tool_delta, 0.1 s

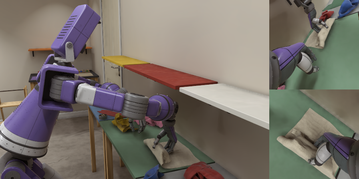R 111 572 1205, -61 78 -16, 73 63 28, 35, tips 16 19 124, 21 69 125, 5 69 125, -13 66 122. L 0 552 1410, 0 100 0, -90 0 44, 22, tips 15 -29 124, 21 -65 125, 4 -65 125, -12 -66 122. Base. Camera 605, 0 22 98, 100 2 0

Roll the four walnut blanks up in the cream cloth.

R500501497510501500485t500516497i500492498m500496499r500498500 L500500500500500500501t500500500i500500500m500500500r500500500 B500500500
